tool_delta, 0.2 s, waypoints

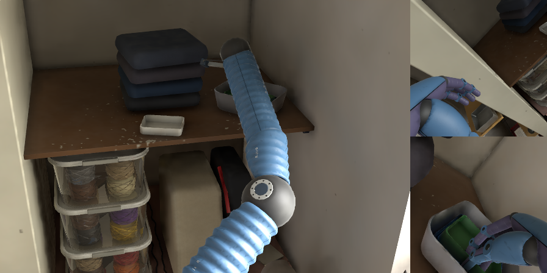R 126 667 1526, 3 98 19, 42 -18 89, 0, tips 16 32 144, 24 47 143, 7 46 142, -10 45 137. L -483 452 1017, 0 100 0, 24 0 -97, 116, tips 15 27 139, 23 -111 142, 6 -111 142, -10 -112 137. Camera 718, 1 47 88, 100 -2 0

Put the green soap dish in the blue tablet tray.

R500500500t500510500i498495498m499498499r500499500 L500500500
